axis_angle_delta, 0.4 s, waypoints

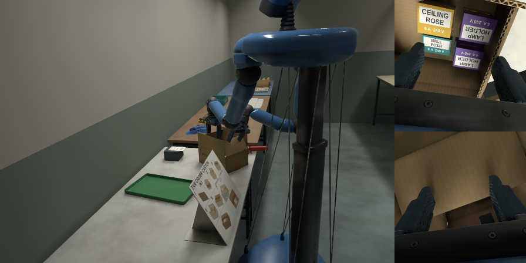R 418 1 204, 42 12 -90, 8 98 17, 76. L 589 29 208, 1 0 -100, 100 1 1, 94. Base. Camera -904 1242 850, 77 -56 -30, -60 -80 -7

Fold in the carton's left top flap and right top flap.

right position: 3.3 0.2 -4.2; rotation: -0.73 -0.67 0.13 12.1
left position: -3.2 0.0 -2.4; rotation: 0.04 0.94 -0.33 0.4; gripper: 9.4
base: 0.0 0.0 0.0
